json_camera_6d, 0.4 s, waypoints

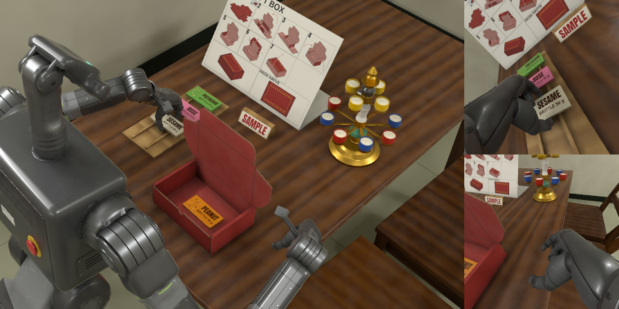R 133 206 1752, -48 26 84, 70 -45 55, 38, tips 16 10 124, 15 84 125, 7 44 74, -10 41 66, -22 39 60. L -185 -97 2091, -5 69 72, -68 51 -53, 31, tips 15 -15 124, 15 -77 126, 6 -44 74, -10 -40 66, -21 -39 60. Base. Camera 1468, 5 -69 -72
{"right": {"position": [0.133, 0.206, 1.752], "rotation": [-0.525, -0.851, -0.033, 0.703, -0.455, 0.546], "gripper": 0.038, "thumb": [0.016, 0.010, 0.124], "index": [0.015, 0.084, 0.125], "middle": [0.007, 0.044, 0.074], "ring": [-0.010, 0.041, 0.066], "little": [-0.022, 0.039, 0.060]}, "left": {"position": [-0.185, -0.097, 2.091], "rotation": [0.734, 0.513, -0.445, -0.677, 0.507, -0.534], "gripper": 0.031, "thumb": [0.015, -0.015, 0.124], "index": [0.015, -0.077, 0.126], "middle": [0.006, -0.044, 0.074], "ring": [-0.010, -0.040, 0.066], "little": [-0.021, -0.039, 0.060]}, "base": [0.000, 0.000, 0.000]}

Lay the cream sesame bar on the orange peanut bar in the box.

{"right": {"position": [0.134, 0.206, 1.751], "rotation": [-0.525, -0.851, -0.033, 0.703, -0.455, 0.546], "gripper": 0.039, "thumb": [0.016, 0.010, 0.124], "index": [0.015, 0.084, 0.125], "middle": [0.007, 0.044, 0.075], "ring": [-0.010, 0.041, 0.066], "little": [-0.022, 0.039, 0.060]}, "left": {"position": [-0.189, -0.116, 2.062], "rotation": [0.734, 0.513, -0.445, -0.677, 0.507, -0.534], "gripper": 0.014, "thumb": [0.016, -0.028, 0.122], "index": [0.016, -0.064, 0.123], "middle": [0.006, -0.044, 0.069], "ring": [-0.010, -0.040, 0.061], "little": [-0.020, -0.039, 0.055]}, "base": [0.000, 0.000, 0.000]}
